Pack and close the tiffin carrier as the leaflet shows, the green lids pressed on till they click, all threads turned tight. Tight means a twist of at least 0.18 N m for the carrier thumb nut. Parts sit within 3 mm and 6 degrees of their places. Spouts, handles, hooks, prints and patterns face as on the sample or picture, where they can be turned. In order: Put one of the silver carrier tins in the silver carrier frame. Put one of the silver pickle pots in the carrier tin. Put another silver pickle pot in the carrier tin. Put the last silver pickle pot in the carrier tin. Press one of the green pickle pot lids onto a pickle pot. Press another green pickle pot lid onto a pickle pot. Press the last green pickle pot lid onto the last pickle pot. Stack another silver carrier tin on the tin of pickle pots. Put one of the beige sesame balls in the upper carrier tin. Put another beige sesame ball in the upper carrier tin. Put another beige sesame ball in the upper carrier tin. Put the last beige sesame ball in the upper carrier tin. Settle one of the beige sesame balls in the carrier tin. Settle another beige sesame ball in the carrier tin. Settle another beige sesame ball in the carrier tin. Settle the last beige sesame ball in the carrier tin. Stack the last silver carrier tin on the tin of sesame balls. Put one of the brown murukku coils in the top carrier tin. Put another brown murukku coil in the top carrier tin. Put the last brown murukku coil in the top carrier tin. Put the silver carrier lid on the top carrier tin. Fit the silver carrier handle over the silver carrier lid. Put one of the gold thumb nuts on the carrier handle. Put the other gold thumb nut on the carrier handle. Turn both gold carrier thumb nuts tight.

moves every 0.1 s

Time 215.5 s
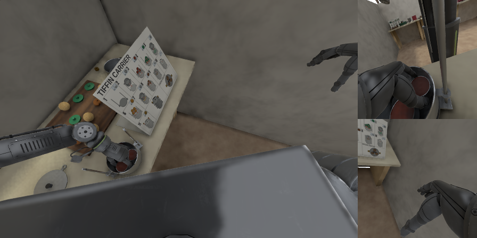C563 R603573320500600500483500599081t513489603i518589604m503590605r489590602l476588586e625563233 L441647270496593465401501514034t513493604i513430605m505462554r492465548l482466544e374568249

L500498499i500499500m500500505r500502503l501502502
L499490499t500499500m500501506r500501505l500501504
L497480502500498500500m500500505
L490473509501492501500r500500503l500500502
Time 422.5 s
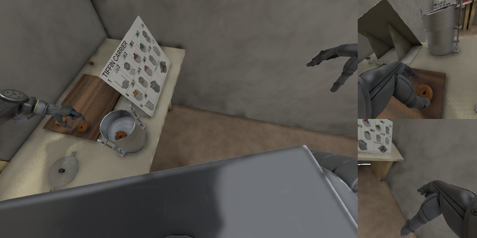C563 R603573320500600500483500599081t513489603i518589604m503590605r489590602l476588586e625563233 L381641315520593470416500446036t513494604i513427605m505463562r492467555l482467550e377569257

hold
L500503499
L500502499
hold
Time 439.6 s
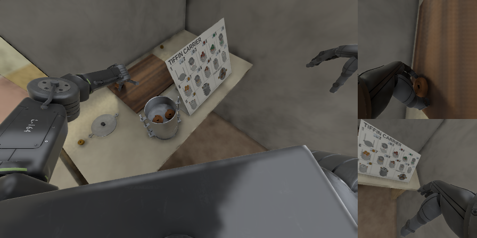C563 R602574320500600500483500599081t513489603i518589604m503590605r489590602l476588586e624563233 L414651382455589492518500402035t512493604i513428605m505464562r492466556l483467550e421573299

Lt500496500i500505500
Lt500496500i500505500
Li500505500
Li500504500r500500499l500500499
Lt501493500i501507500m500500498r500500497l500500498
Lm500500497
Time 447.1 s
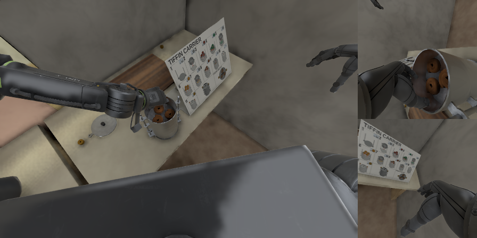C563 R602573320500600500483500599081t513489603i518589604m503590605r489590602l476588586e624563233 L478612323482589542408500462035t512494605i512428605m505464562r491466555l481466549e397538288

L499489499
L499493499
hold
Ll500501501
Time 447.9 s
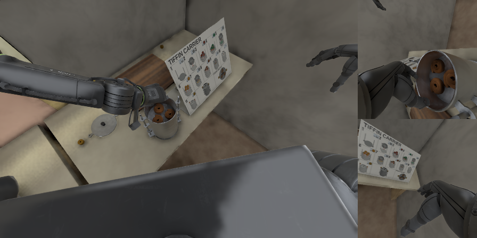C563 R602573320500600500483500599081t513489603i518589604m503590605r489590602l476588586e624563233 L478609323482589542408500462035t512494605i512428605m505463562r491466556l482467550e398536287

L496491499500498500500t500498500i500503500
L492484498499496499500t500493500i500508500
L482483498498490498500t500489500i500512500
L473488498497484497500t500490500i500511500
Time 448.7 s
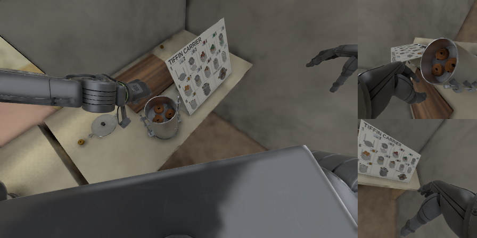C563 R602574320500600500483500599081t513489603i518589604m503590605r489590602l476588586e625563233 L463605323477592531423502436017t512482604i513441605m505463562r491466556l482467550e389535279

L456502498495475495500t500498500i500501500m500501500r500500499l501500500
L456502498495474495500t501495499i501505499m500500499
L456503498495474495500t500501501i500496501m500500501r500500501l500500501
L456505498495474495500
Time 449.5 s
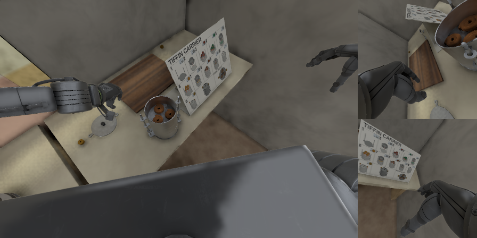C563 R602573320500600500483500599081t513489603i518589604m503590605r489590602l476588586e625563233 L438610322477597509467501406015t513480605i513442605m505464563r492466556l482467550e378540263

L464524498500474493500e489526481
L465527498501474493500
L465528498501474493500
L465528498501475493500
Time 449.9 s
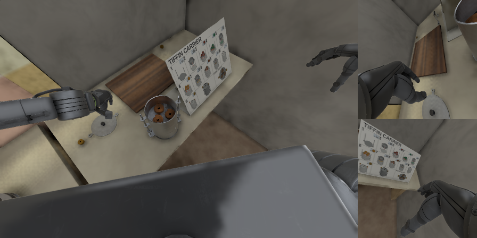C563 R603573320500600500483500599081t513489603i518589604m503590605r489590602l476588586e625563233 L428618322483599504494503400014t513480605i512442605m505464563r492466556l482467550e374547257

L465528498501475494500
L465528497501475493500
L465528497501474493500
L465528497501474493500
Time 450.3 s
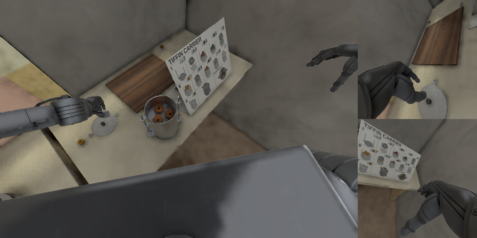C563 R603573320500600500483500599081t513489603i518589604m503590605r489590602l476588586e625563233 L417626321490600501521503402014t513480605i512442605m505464563r492466556l482467550e373552253

L466528498501474493500
L466529498501475493500
L468533498501476494500e501510501
L471536498500479495500e502511504
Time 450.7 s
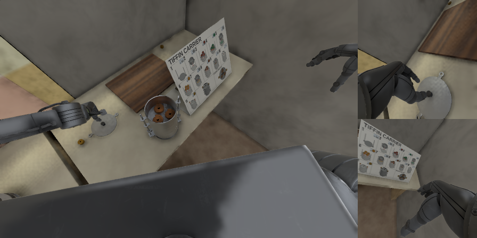C563 R603573320500600500483500599081t513489603i518589604m503590605r489590602l476588586e625563233 L408636321497600500545501411014t513480605i512442605m505464563r492466556l482467550e372556251

L479534498500485496500e503510507
L487528498500491498500e504509509
L494520499e503507507
L498513498
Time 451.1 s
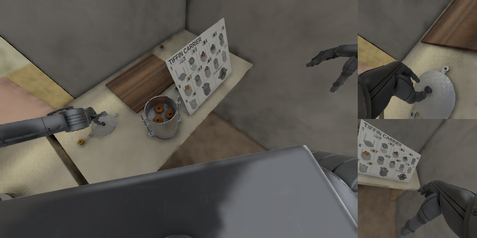C563 R603573320500600500483500599081t513489603i518589604m503590605r489590602l476588586e625563233 L404645321500600499555499416014t513480605i512442605m505464563r492466556l482467550e373559254

L500507499
L500504499
hold
hold
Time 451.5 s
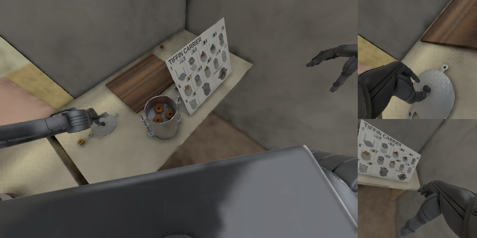C563 R603573320500600500483500599081t513489603i518589604m503590605r489590602l476588586e625563233 L404646321500600500555500416014t513480605i512442605m505464563r492466556l482467550e374560254

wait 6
Lt500501500i500498500
Lt500508501i500491502m499499508
Lt500518501i503480501m499488529
Lt500524500i504477500m498469540
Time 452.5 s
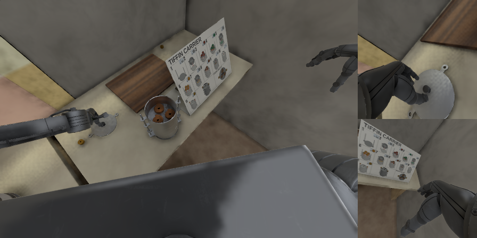C563 R603573320500600500483500599081t513489603i518589604m503590605r489590602l476588586e625563233 L404646321500600500555500416034t513490606i514428607m504460581r492466556l482467550e374560254

Lt500523498i505481498m500451533
Lt500516497i505487497m501462516
Li504493498m502476502
Lm501489499
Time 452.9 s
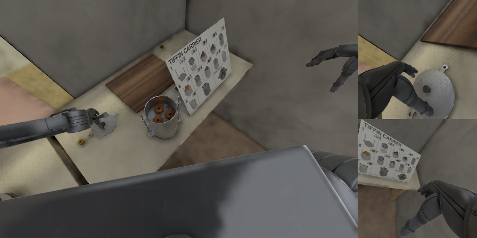C563 R603573320500600500483500599081t513489603i518589604m503590605r489590602l476588586e625563233 L404646321500600500555500416081t512510603i520411604m505416605r492466556l482467550e374560254

hold
Lm500496500
L501500499t500493501i500505501m500503500
L501506500t500487501i500511501m500510500
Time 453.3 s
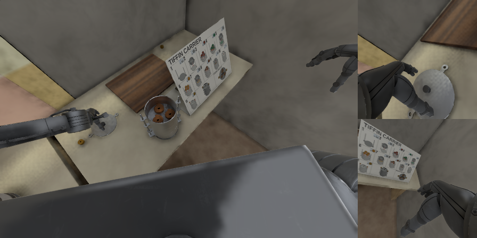C563 R603573320500600500483500599081t513489603i518589604m503590605r489590602l476588586e625563233 L404646321500600500555500416081t513507604i520413605m505413605r492466556l482467550e374560254

L501514500501500500500t500483501i500515501m500512500
L500519500t500486500i500513500m500512500
L500520499t500486500i500512500m500512500
L500515499t500486500i500512500m500512500
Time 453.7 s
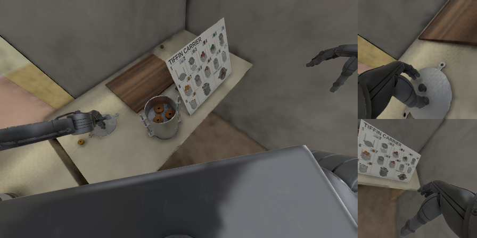C563 R603573320500600500483500599081t513489603i518589604m503590605r489590602l476588586e625563233 L404652321500600500555500416048t513489604i520430605m505428605r492466556l482467550e375562256

Lt500489500i500512500m500512500
Lt500496500i500505500m500511500
Lt500498500i500505500m500505500
Lt500501500i500501500m500502500r500500499
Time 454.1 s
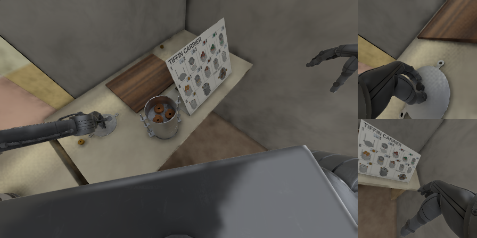C563 R603573320500600500483500599081t513489603i518589604m503590605r489590602l476588586e625563233 L404653321500600500555500416030t513482604i520439605m505439605r492466556l482467550e375564257

Lt500494499i500505499m500502499l501500499
Lt500499500i500502500m500502500l501500500
Lt500497500i500505500m500505500
Lt500498501
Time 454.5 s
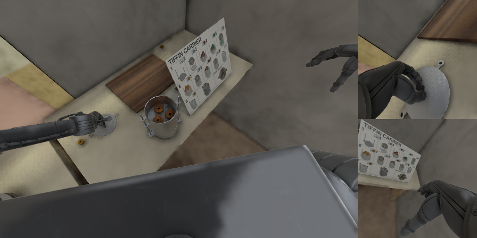C563 R603573320500600500483500599081t513489603i518589604m503590605r489590602l476588586e625563233 L404653321500600500555500416024t513479604i520443605m505442605r492466555l482467550e375564257

Lt500497500i500505500m500504500
Lt500496500i500505500m500505500
Lt500496500i500505500
Lt500496500i500505500m500505500
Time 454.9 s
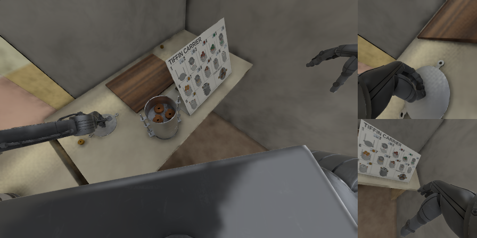C563 R603573320500600500483500599081t513489603i518589604m503590605r489590602l476588586e625563233 L404653321500600500555500416015t513475604i520449605m505447605r492466555l482467550e375564257

Lt500496500i500505500m500505500
Lt499500500m500501500
Lt501491497i499504498m500504498r500500499l500500499
Lt502482494i498507497m500507496r500500497l500500498
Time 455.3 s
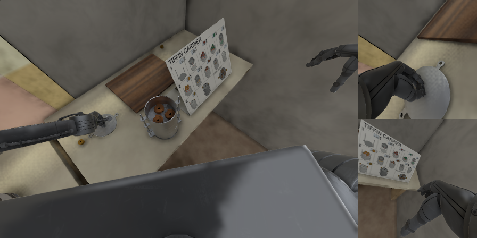C563 R603573320500600500483500599081t513489603i518589604m503590605r489590602l476588586e625563233 L404653321500600500555500416011t513474604i520452605m505449605r492466555l482467550e375564257

Lt503476490i498509495m499510494
Lt502478491m499510495l501500498
Li498510496m499511495r500500498l501500498
Li498511496r500500498
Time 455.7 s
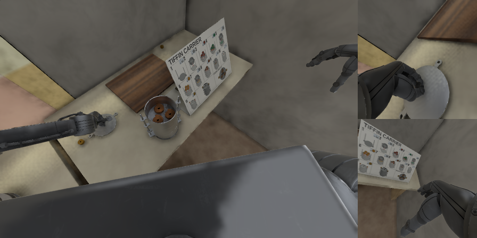C563 R603573320500600500483500599081t513489603i518589604m503590605r489590602l476588586e625563233 L404653321500600500555500416007t513471603i520452605m504450605r492466552l483467547e375564257

Lt501481492r500500498l500500498
Lr500500498l500500498
hold
Li497509497r500500498l500499498
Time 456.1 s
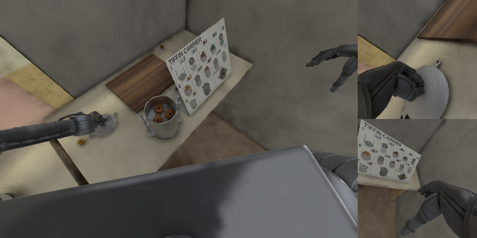C563 R603573320500600500483500599081t513489603i518589604m503590605r489590602l476588586e625563233 L404653321500600500555500416006t513470603i521453604m504450605r492467550l482467545e375564257

Lr500502501
hold
hold
Lm501510495r500502502
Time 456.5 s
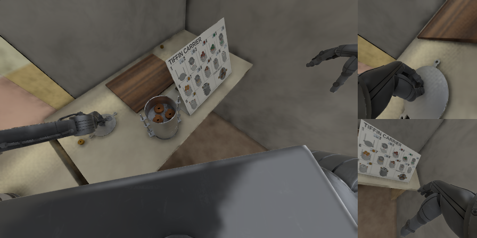C563 R603573320500600500483500599081t513489603i518589604m503590605r489590602l476588586e625563233 L404653321500600500555500416006t513470603i520453605m504450605r492469551l482466544e375564257

Li498509496
Lr500502502
hold
hold
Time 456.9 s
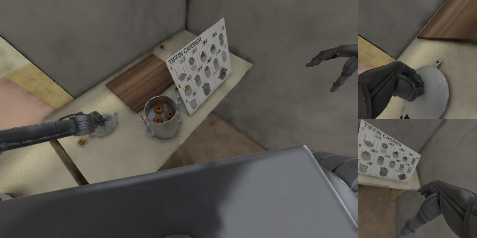C563 R603573320500600500483500599081t513489603i518589604m503590605r489590602l476588586e625563233 L404653321500600500555500416006t513470603i520454605m505449605r492471553l482466544e375564257

hold
hold
L500491499
L500482499
L502471499
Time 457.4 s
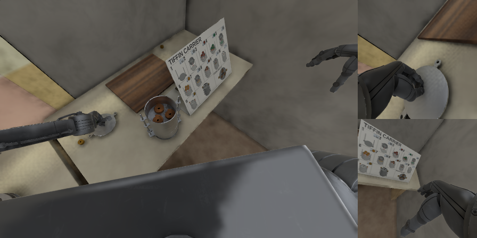C563 R603573320500600500483500599081t513489603i518589604m503590605r489590602l476588586e625563233 L404651321500600500555500416007t513470603i520454605m505449605r492471553l482466544e375563256

L505463499e494483490
L512456499500501500500e495482492
L519452499500502500500e496480495
L529449498500504500500
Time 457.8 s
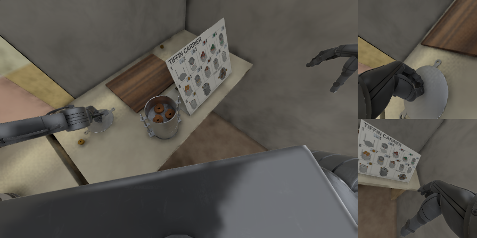C563 R603573320500600500483500599081t513489603i518589604m503590605r489590602l476588586e625563233 L407639321500600501554500416007t513470603i520454605m505449605r492471553l482466544e373558254

L537448497500505500500
L545448497500506500500
L549448496500507500500
L552447497500507500500e510476526
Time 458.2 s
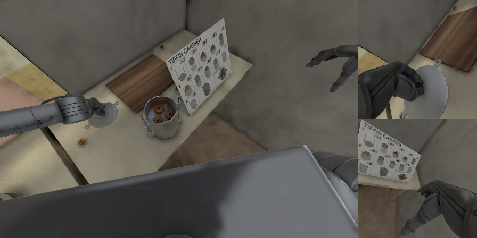C563 R603574320500600500483500599081t513489603i518589604m503590605r489590602l476588586e625563233 L419624320500600501550501413007t513470603i520454605m505449605r492471553l482466544e374554256

L553447497500508500500e516463534
L554448497500507500500e523450540
L556451496499507500500e530440542
L558455496499507500500e541433543
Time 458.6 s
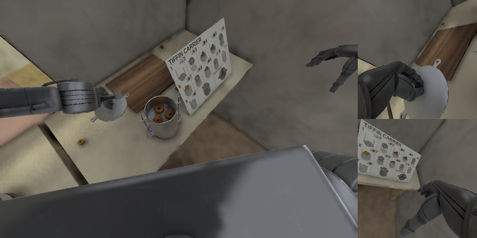C563 R603573320500600500483500599081t513489603i518589604m503590605r489590602l476588586e625563233 L435608320500600501543501410007t512470603i520454605m505449605r492471553l482466544e380541267

L562461495499507500500e552430543
L565467496500507500500e564429541
L568474495500507500500e574431537
L570478496500507500500e583434529
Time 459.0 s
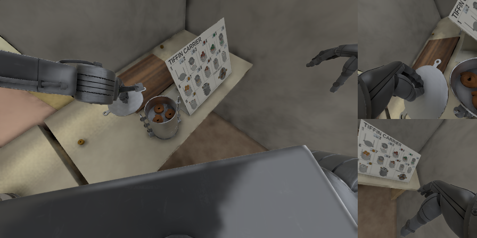C563 R602573320500600500483500599081t513489603i518589604m503590605r489590602l476588586e625563233 L455598319500600501535501406007t512470603i520454605m505449605r492471553l482466544e397520280

L570482495500507500500e583445522
L567489496500506500500e575465520
L561498495500506499500e563484520
L543507496
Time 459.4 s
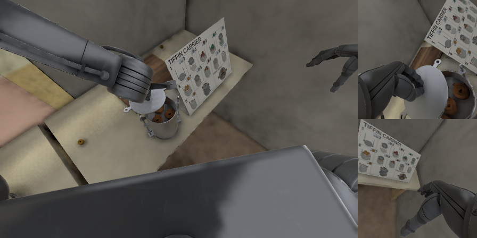C563 R602573320500600500483500599081t513489603i518589604m503590605r489590602l476588586e624563233 L475593318499600501529501404007t512470603i520454605m505449605r492471553l482466544e420507287

L525512497500503499500
L511512499
L504509499
L501506499
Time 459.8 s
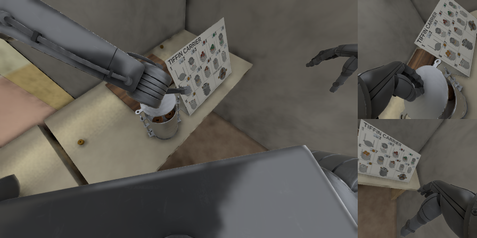C563 R602573320500600500483500599081t513489603i518589604m503590605r489590602l476588586e624563233 L482597317500600500527500404007t512470603i520454605m505449605r492471553l482466544e427508290

hold
hold
hold
hold
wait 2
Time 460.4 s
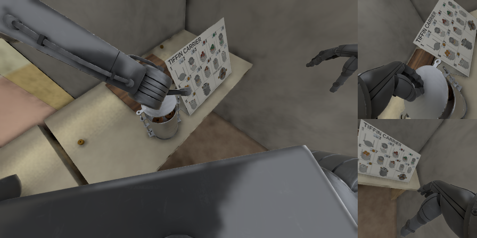C563 R602573320500600500483500599081t513489603i518589604m503590605r489590602l476588586e624563233 L482598317500600500527500404007t512470603i520454605m505449605r492471553l482466544e427509291

L499500498
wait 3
L499500498500501501500
L499501498500502501500
L500501497501504502500
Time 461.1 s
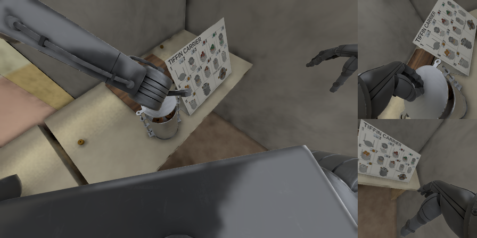C563 R602573320500600500483500599081t513489603i518589604m503590605r489590602l476588586e624563233 L482599317499600500526501403007t512470603i520454605m505449605r492471553l482466544e428509291

L500502497501504502500
L501502497501505502500
L501503497501504502500
L500505497
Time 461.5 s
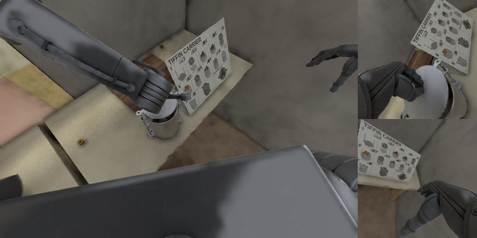C563 R602573320500600500483500599081t513489603i518589604m503590605r489590602l476588586e624563233 L482600316497600501521502402007t512470603i520454605m505449605r492471553l482466544e428509292

L500507498
L499508499500501500500
L499509499
L499509499
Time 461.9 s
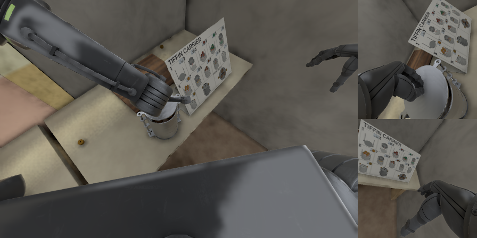C563 R602573320500600500483500599081t513489603i518589604m503590605r489590602l476588586e624563233 L482602316497600501520502402007t512470603i520454605m505449605r492471553l482466544e429511293

L499509498
L499507499
hold
L499501499
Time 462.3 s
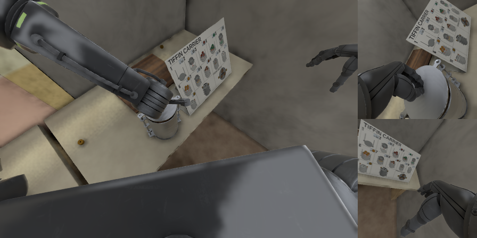C563 R602573320500600500483500599081t513489603i518589604m503590605r489590602l476588586e624563233 L482605316497600501520502402007t512470603i520454605m505449605r492471553l482466544e430513294

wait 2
L500504498
L500508499
L499511499e507506505
L499511499
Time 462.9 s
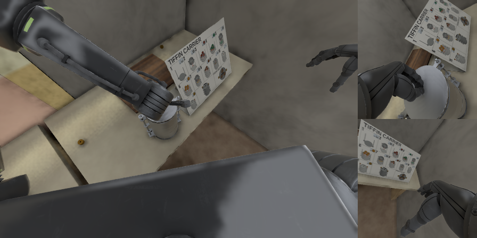C563 R602573320500600500483500599081t513489603i518589604m503590605r489590602l476588586e624563233 L482607316497600501520502402007t512470603i520454605m505449605r492471553l482466544e430514295

hold
L499504498
hold
hold
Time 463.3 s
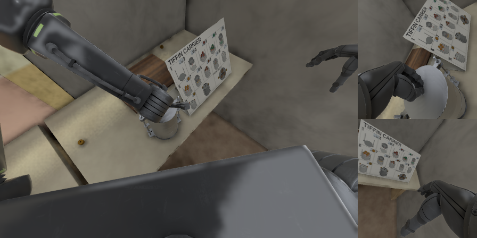C563 R602574320500600500483500599081t513489603i518589604m503590605r489590602l476588586e624563233 L482609316497600502520502402007t512470603i520454605m505449605r492471553l482466544e432515296

hold
L499500499t501486494i498507497m500508496
Lt500495498i499502499m500503499
Lt500501500i500499500m500499500
Lt500501500i500498500m500499500
Lt500502500i500498500m500498500
Lt500502500i500497500m500498500
Lt500506500i500492500m500495500r500499500l500500501
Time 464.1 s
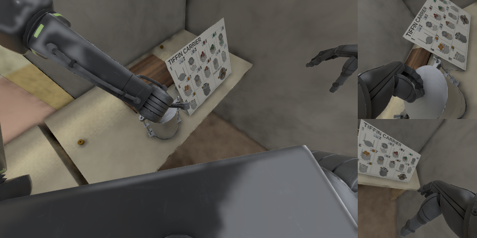C563 R602574320500600500483500599081t513489603i518589604m503590605r489590602l476588586e624563233 L482609316497600501520502402012t512473603i520451605m505446605r492471553l482466544e431515296

Lt501511501i500487500m500491500l500500502
Lt501512501i500488500m500493500r500497502l500501502
Lt501511501i500494500m500497500
L499499498t500509501i500499501l500502503
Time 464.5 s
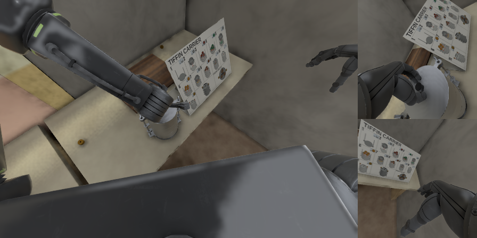C563 R602574320500600500483500599081t513489603i518589604m503590605r489590602l476588586e624563233 L482609316497600501520502402031t513482604i520438605m505438605r492469554l482467546e431515296

L498494498500502500500r500498501
L496488498500505500500l500500501
L492487498500510500500t500499500l500500501
L488488497500516500500t500495500
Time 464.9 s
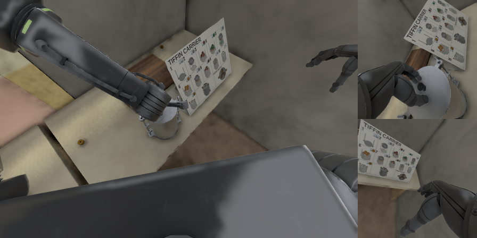C563 R602574320500600500483500599081t513489603i518589604m503590605r489590602l476588586e624563233 L481606316497600501516502401036t513488605i520439606m505439605r492467555l482468548e429513294

L484491497500520500500t500494500
L482492497500523500500l500499501e464492481
L481493496500524500500l500499501e462494479
L482493495500525499500e457499477
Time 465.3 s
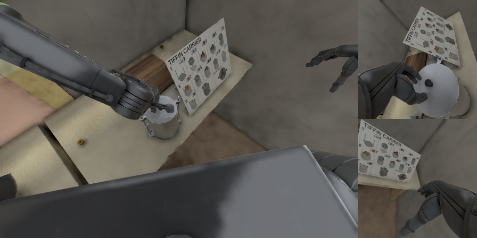C563 R602574320500600500483500599081t513489603i518589604m503590605r489590602l476588586e624563233 L477604316497600502494502400031t513483605i520439606m505439605r492467555l482468549e419511289

L482493495500525499500e452506476
L481493496500526499500e449512474
L481493496500525500500e450514472
L480493496500525500500e455514471
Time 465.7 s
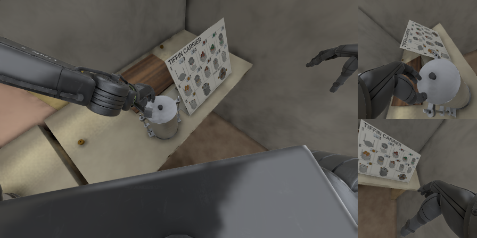C563 R602573320500600500483500599081t513489603i518589604m503590605r489590602l476588586e624563233 L472602315498600502467501405031t513482605i520439606m505439605r492467555l482467550e404513282

L481493496499525500500e460512470
L481493496499525500500e465509469
L481493496499525499500e472505470
L481493496500525499500e478500471
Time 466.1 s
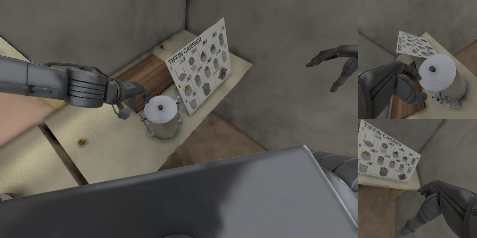C563 R603573320500600500483500599081t513489603i518589604m503590605r489590602l476588586e624563233 L466600314499600501444500417031t513482605i520439606m505439605r492467555l482467550e393516273

L482493497500525499500e485495475
L484494497500523499500e491492480
L487494498501519500500e495492485
L490495499501514500500e497494489
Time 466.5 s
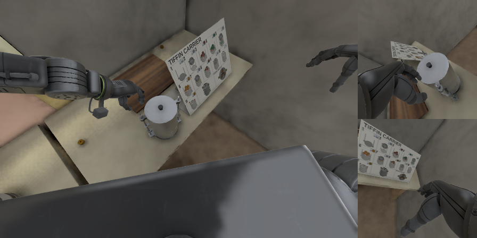C563 R602574320500600500483500599081t513489603i518589604m503590605r489590602l476588586e625563233 L461598313500600501426500433031t513482605i520439606m505439605r492467555l482467550e389515266

L493496499501509500500
L496498499
hold
hold
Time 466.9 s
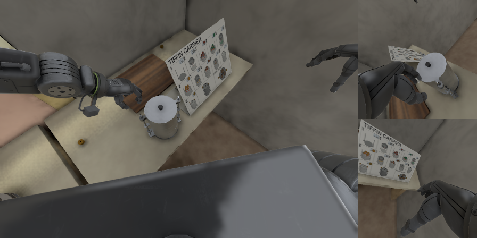C563 R602573320500600500483500599081t513489603i518589604m503590605r489590602l476588586e625563233 L460597313500600501421501439031t513482605i520439606m505439605r492467555l482467550e388514264

hold
hold
B501499499
B505494490
B514484474
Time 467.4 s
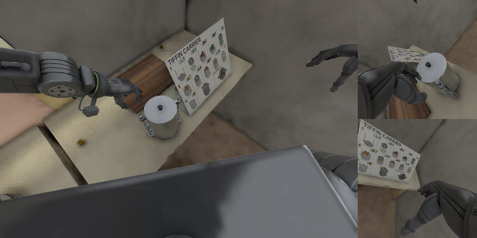C563 R603573320500600500483500599081t513489603i518589604m503590605r489590602l476588586e625563234 L460597313500600502421501439031t513482605i520439606m505439605r492467555l482467550e389514265

B523473456
B531464442
B535458434
B536457433
